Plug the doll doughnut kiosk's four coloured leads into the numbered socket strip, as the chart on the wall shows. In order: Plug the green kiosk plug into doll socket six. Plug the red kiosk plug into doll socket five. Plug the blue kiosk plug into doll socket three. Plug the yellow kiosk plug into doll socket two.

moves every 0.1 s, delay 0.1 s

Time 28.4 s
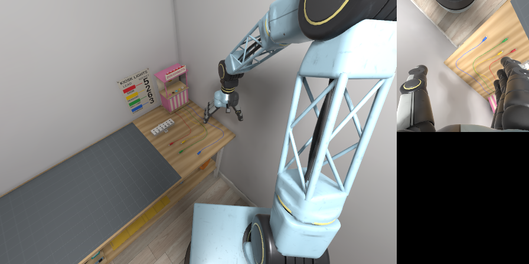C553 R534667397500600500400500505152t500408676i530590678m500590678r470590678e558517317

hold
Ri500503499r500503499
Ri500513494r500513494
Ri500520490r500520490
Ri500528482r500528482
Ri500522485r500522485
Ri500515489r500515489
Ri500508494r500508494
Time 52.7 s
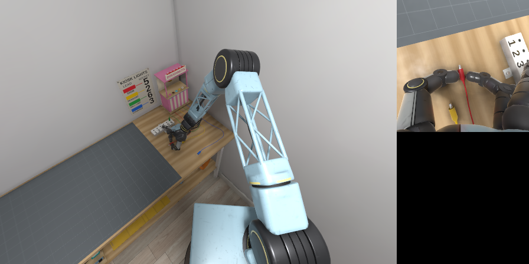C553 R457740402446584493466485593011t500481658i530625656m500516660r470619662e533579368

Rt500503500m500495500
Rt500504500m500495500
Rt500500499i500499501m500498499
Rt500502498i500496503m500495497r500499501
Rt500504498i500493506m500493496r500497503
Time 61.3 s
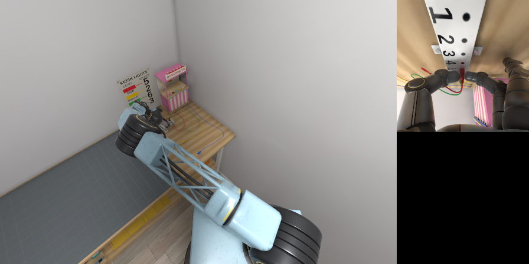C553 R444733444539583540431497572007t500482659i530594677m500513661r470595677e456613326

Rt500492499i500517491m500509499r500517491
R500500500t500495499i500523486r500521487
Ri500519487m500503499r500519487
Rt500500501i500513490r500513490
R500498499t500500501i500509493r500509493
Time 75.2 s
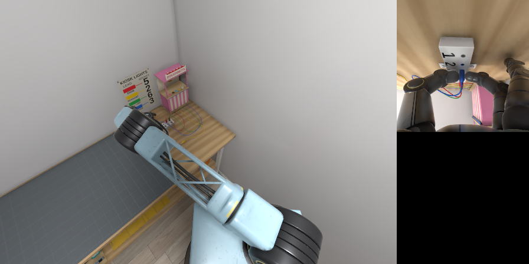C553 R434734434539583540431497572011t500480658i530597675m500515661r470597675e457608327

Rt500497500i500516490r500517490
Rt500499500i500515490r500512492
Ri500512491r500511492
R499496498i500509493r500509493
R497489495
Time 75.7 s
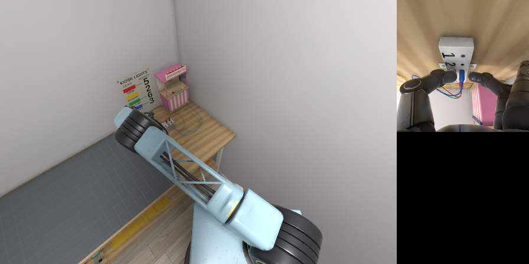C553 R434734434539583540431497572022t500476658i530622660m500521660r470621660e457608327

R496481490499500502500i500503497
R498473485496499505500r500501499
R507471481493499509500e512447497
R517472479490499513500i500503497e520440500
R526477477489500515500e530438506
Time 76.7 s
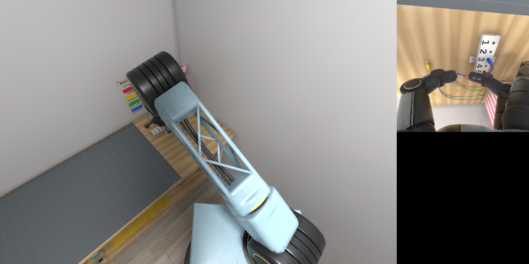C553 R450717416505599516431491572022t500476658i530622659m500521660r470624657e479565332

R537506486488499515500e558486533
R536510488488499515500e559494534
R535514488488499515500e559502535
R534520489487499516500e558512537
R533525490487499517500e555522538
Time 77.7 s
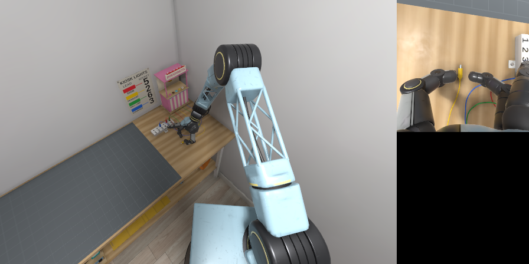C553 R476734405456587477434486574022t500476658i530622659m500521660r470624657e532573365

R501505500
hold
hold
hold
R499500500500499500500
R498501500
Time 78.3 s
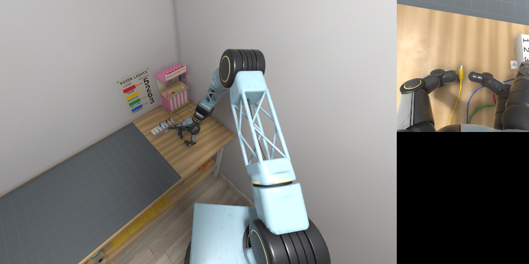C553 R477736405452584474434485574022t500476658i530622659m500521660r470624657e537578368

R498503500
R499505500
R500506500
R500506500
R501505500
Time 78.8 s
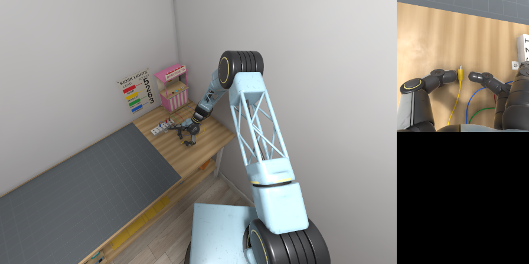C553 R476737405452584474434485573022t500476658i530622659m500521660r470624657e536580369

R501504500
R500504500
R500504500
R500504499
R500500500
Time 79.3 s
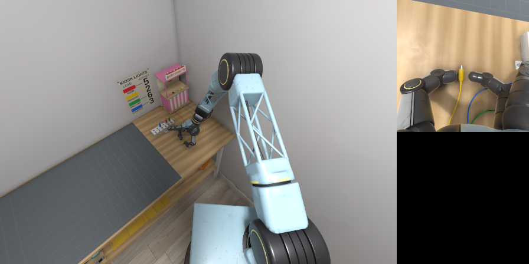C553 R476740405452584474434485573022t500476657i530622659m500521660r470624657e536582370

hold
hold
hold
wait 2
Rt500501501i500503498m500499500
Rt500504501m500495500
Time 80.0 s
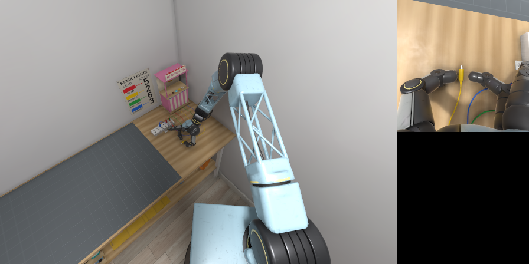C553 R476740405452584474434485573022t500476657i530622659m500521660r470624657e536582370

hold
Rt500504500m500495500
Rt500504500m500495500
Rm500495500
Rt500503500m500495500
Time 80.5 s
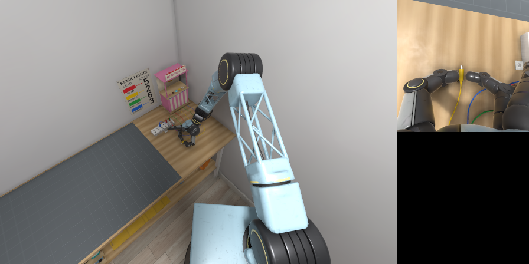C553 R476740405452584474434485573011t500481658i530625657m500515660r470624657e536582370

Rt500504500m500495500
Rt500504500m500495500
Rt500501500m500495500
Rt500504497i500498502m500492496r500498502
R500501499t500510494i500493506m500484490r500493506
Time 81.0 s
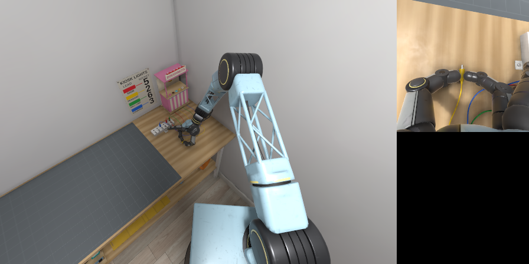C553 R476740405452584474434485573004t500484659i530625657m500511661r470624657e536582370

Rt500514491m500478485
Rt500513492i500492506m500480487r500492506
R500500500t500514491i500492506m500478485r500492506
R500495500501500499500i500492506r500492506
R499489500502500498500t500514492i500492505m500479487r500492505
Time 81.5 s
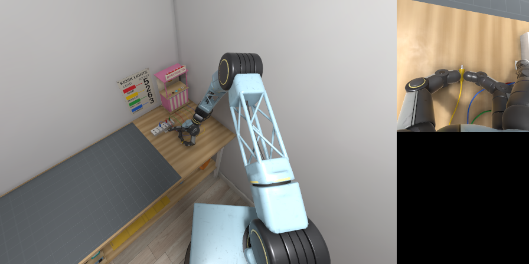C553 R476740405452584474434485573004t500484659i530614665m500511661r470614665e536582370

R495481501505500493500t500510494i500492505m500485491r500492505
R490477503508501489500t500508496i500492505m500488494r500492505
R481473506510501486500t500508495i500492505m500487492r500492505e456464471
R477474508512501484500t500510494i500492505m500485491r500492504e453468469
R472476511512501483500t500511493i500493503m500483489r500495502e448474467
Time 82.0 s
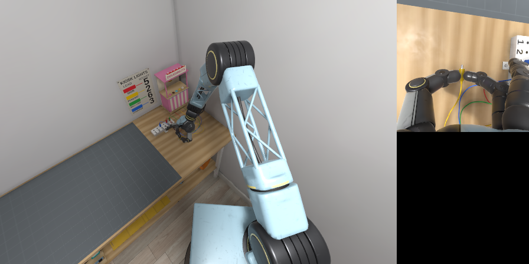C553 R472729407466593485432487573004t500484659i530603673m500511661r470602673e526569362

R469480511512501484500t500513492i500496502m500480487r500497501e444483467
R468484512512501484500t500514491i500498501m500478485r500496501e441491466
R468487513512501484500t500515491i500497501e441498465
R467489514513501484500i500497501r500497501e440506465
R466492514513501484500e440513465
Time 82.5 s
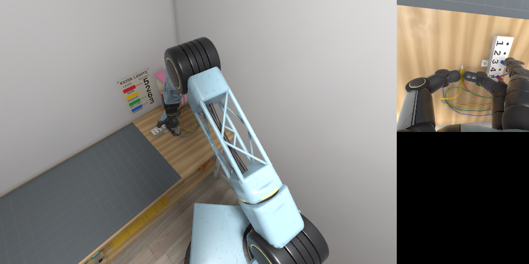C553 R457721414492599505431490572004t500484659i530596676m500511661r470595676e500562346

R465495514513502484500e441520466
R464497515513502483500e443529468
R464501517513501483500
R464504518514501483500
R467508518514501483500
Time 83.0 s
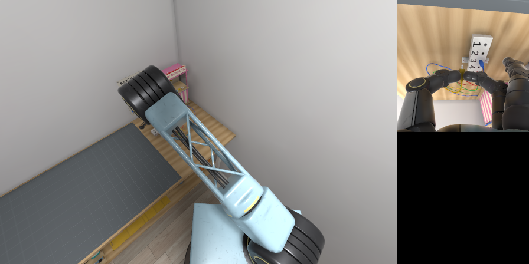C553 R440719422519595526430494572004t500484659i530594676m500511661r470594676e473574330

R471513517514501483500
R479517515514501483500e465565481
R488520512514501483500
R495518508513501485500
R499514504510500488500
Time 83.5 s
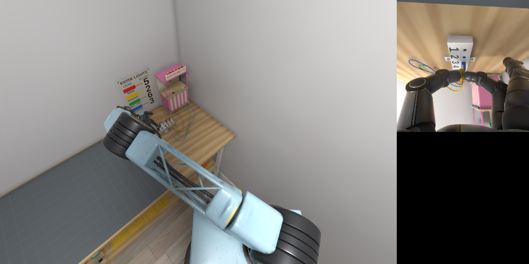C553 R430727430544578545431498573004t500484659i530594676m500511661r470594676e453604320

R500508503507499492500
Rt500513492m500479487
Rt500512492i500499500m500481488r500499501
R501500500t500509495i500498501m500487492r500498501
Rt500508495m500488493
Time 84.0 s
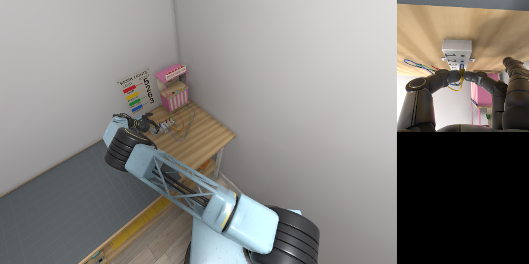C553 R430729431551570551431498572004t500484659i530594677m500511661r470594676e449617316

Ri500500501r500499500
Ri500501500m500487493r500501500
R500502499t500509495i500501499m500486492
R499504499
R499505499
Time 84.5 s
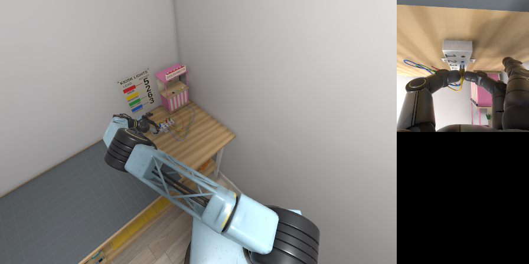C553 R430730431551569551431498572004t500484659i530593677m500511662r470594677e449617316

R500505499
hold
R500502500
R500501500498500503500t500510494i500501500m500484490
R500500499495500506500m500485491
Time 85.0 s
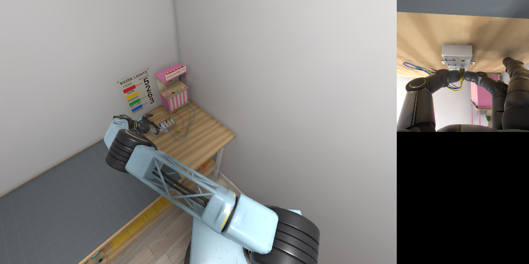C553 R430732431551570551431498572004t500484659i530594676m500511662r470594677e449619316

R500499499493500508500t500511493m500483489
R499499499493500508500t500510494i500499501m500485491
R498500498493500508500t500509494m500486491
R499500498494500507500i500499500m500485491
R499500499496500505500t500511493m500483489
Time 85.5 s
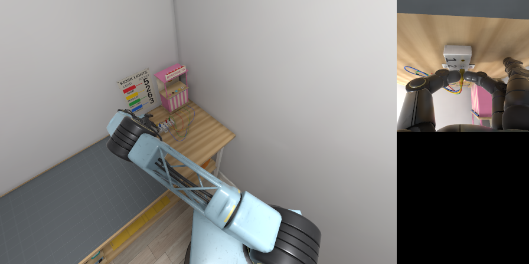C553 R429732430541581542431497572004t500484659i530594677m500511662r470594677e453610321

Rt500509495m500486492r500499500
Rt500510494m500484490
R500500500t500512492m500481488r500500499
Rt500513491m500479486
Rt500515490i500501500m500476484
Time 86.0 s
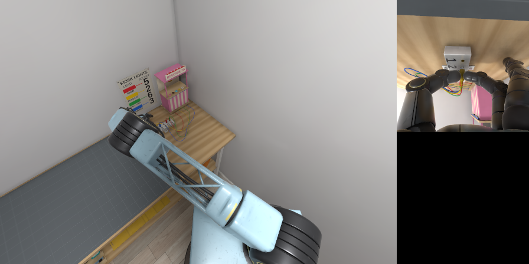C553 R429732430539583540431497572004t500484659i530594676m500511662r470593676e454607323

R500501500t500517489m500474482r500501500
R500503500
R500504500
R500505500
R500506500
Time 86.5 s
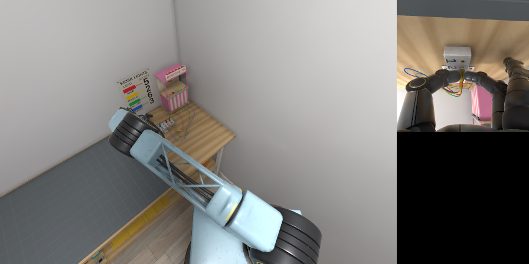C553 R429732430539583540431497572004t500484659i530595676m500511662r470594676e454608323

R500507500
R500508500
R500509500
R501508500
R501506500
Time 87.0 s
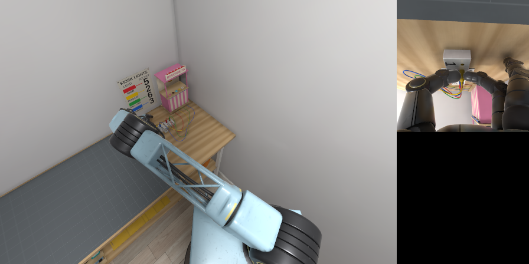C553 R429734430539583540431497572004t500484659i530595676m500511662r470594676e454609324

R501504500
R501502500
hold
hold
R501500500
R501499500
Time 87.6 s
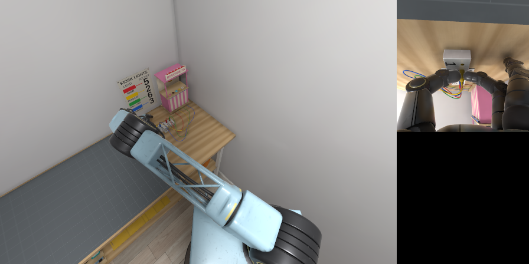C553 R429734430539583540431497572004t500484659i530595676m500511662r470594676e454609324

R501498500
Rt500513491i500498501m500478485r500499501
Rt500511493i500497501m500482489r500498501
Rt500512492i500498500m500480487r500499501
Rt500510494i500500499m500484490
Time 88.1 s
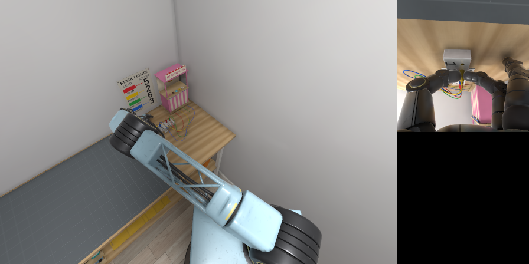C553 R429734430539583540431497572003t500484659i530593677m500511662r470593677e455609323

Rt500503498i500502500m500494497r500501500
Rt500499500i500502500m500501500
hold
Rt500499500
Rt500498500m500502500
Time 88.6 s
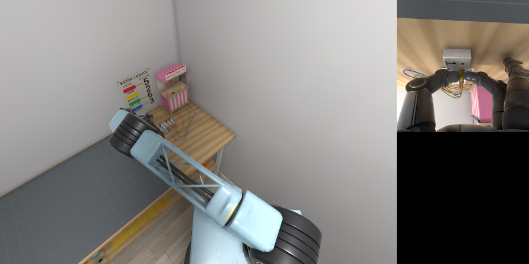C553 R429734430539583540431497572005t500484659i530595677m500512662r470594677e455609323

Rt500496500m500504500
Rt500492499i500510495m500508499r500510495
Rt500492499i500517491m500509499r500520488
Rt500491499i500517490m500510499r500521487
Ri500516490r500519487
Ri500512491m500505499r500513490
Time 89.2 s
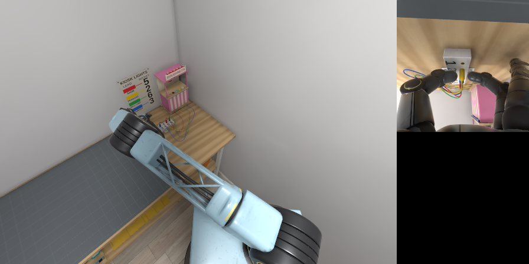C553 R429734430539583540431497572022t500475658i530609669m500521661r470610668e455609323

Rt500499500i500512491r500508493
Ri500508493r500505496
R500499499
R497493496
R494485493
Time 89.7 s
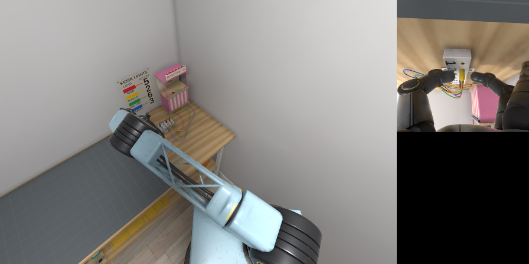C553 R429734430539583540431497572031t500472658i530623658m500526660r470625657e455608323

R493473489498500502500
R496465486495500505500
R505460486492500508500e514447498
R516459489489500510500
R528463494488500511500
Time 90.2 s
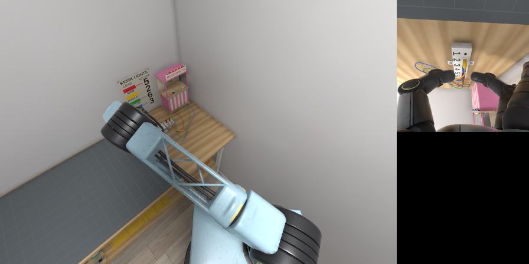C553 R427720424533587536431497572031t500472658i530624657m500526660r470625657e457592320

R535469498487500511500
R537477500487500511500
R532483502488500511500
R526489502489501509500
R519493502492501507500
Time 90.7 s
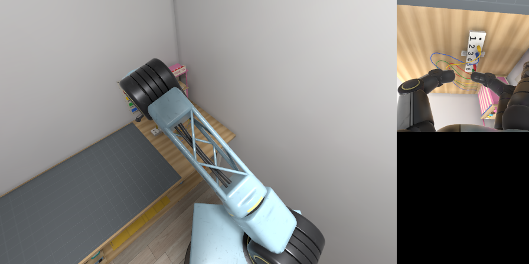C553 R442706422516597517430499572031t500472658i530624657m500526660r470625657e478567331

R510496501495500504500
R504499500
hold
hold
hold
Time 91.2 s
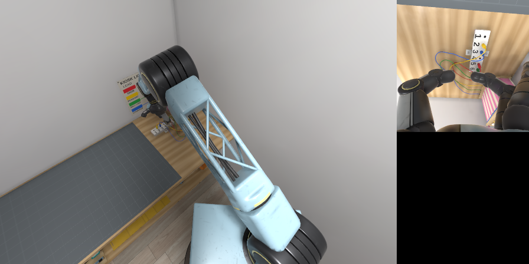C553 R447704423510599510430500572031t500472658i530624657m500526660r470625657e486564337

hold
hold
hold
hold
hold
